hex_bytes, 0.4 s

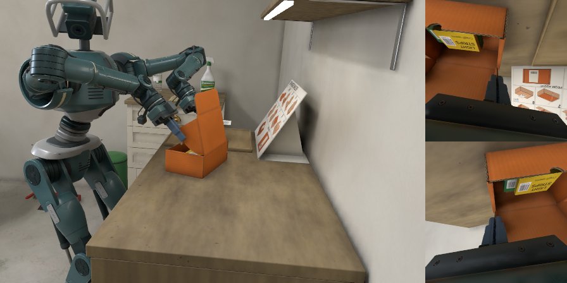R -79 321 1139, 68 70 -22, 28 3 96, 2. L 6 318 1331, 64 68 -35, 51 -3 86, 2. Base. Camera 449, 2 28 96, 100 -5 0

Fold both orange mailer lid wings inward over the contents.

87E8A782797B683A31FFB87F75C82169B67B5CFFFF800800800
